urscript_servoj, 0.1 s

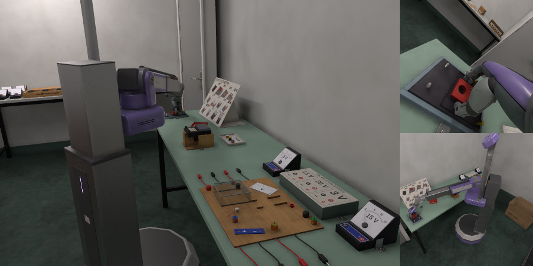R joints -33 78 273 23 -46 -39, 711 505 33, 0 0 -100, 49 87 0, 57, tips 16 10 122, 24 83 123, 7 83 123, -8 29 70, -17 31 61. Torso joints 696. Base. Camera -778 -1274 606, 67 68 -31, 71 -71 -4
servoj([-0.5729, 1.3546, 0.273, 0.4020, -0.8057, -0.6891])
rq_move(98)
set_thumb([0.016, 0.010, 0.122])
set_index([0.024, 0.083, 0.123])
set_middle([0.007, 0.083, 0.123])
set_ring([-0.008, 0.029, 0.070])
set_little([-0.017, 0.031, 0.061])
set_torso([0.696])
set_base([0.000, 0.000, 0.0000])

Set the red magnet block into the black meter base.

servoj([-0.5722, 1.3556, 0.273, 0.4036, -0.8051, -0.6905])
set_thumb([0.015, 0.010, 0.122])
set_ring([-0.009, 0.031, 0.077])
set_little([-0.017, 0.032, 0.069])
set_base([0.000, 0.000, 0.0001])
